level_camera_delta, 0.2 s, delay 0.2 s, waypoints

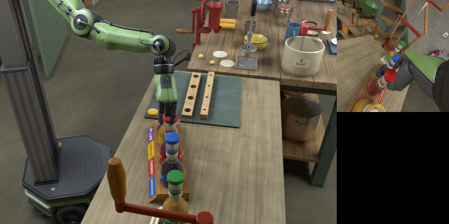R 3 702 933, 0 100 0, 7 0 -100, 25, tips 14 20 124, 15 74 125, 6 45 63, -10 43 56. Base. Camera 941, 0 59 81, 100 1 0

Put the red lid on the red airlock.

R500489500500500500485t502514498i502485497m500499500r500499501 B500500500
